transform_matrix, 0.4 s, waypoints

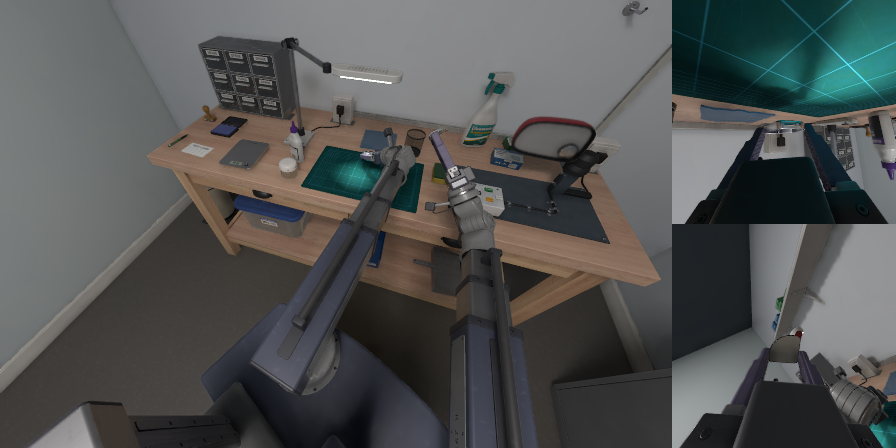R 594 233 299, 29 81 52, 73 17 -67, 41. L 728 511 59, 37 79 -49, -92 40 -5, 57. Camera 17 52 632, 47 42 -78, 67 -74 0
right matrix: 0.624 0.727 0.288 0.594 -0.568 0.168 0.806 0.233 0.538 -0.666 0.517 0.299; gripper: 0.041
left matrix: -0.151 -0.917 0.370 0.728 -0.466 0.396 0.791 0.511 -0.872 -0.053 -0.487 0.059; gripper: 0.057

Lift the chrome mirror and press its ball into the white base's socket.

right matrix: 0.624 0.727 0.288 0.594 -0.567 0.167 0.807 0.233 0.538 -0.666 0.516 0.299; gripper: 0.031
left matrix: 0.148 -0.822 0.549 0.746 -0.640 0.344 0.687 0.500 -0.754 -0.454 -0.475 0.063; gripper: 0.047
